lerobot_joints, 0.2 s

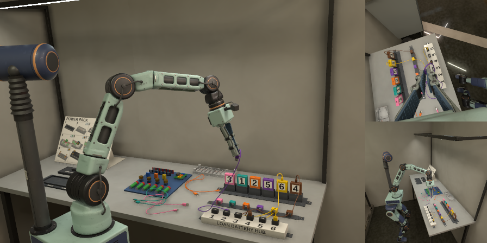R joints -1 24 -28 80 -6 66 57, 543 -264 1155, 8 -35 -93, -98 -19 -1, 6. Torso joints 360. Base. Camera -613 -987 1644, 74 63 -26, 64 -77 -6
{"j1.pos": -1.3, "j2.pos": 24.4, "j3.pos": -28.3, "j4.pos": 79.6, "j5.pos": -6.2, "j6.pos": 65.9, "j7.pos": 57.4, "grip.pos": 4, "t1.pos": 359.8, "forward.pos": 0.0, "left.pos": 0.0, "turn_left.pos": 0.0}

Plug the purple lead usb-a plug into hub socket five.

{"j1.pos": -4.3, "j2.pos": 27.1, "j3.pos": -28.3, "j4.pos": 69.6, "j5.pos": -7.1, "j6.pos": 74.6, "j7.pos": 62.2, "grip.pos": 0, "t1.pos": 359.6, "forward.pos": 0.0, "left.pos": -0.1, "turn_left.pos": 0.0}
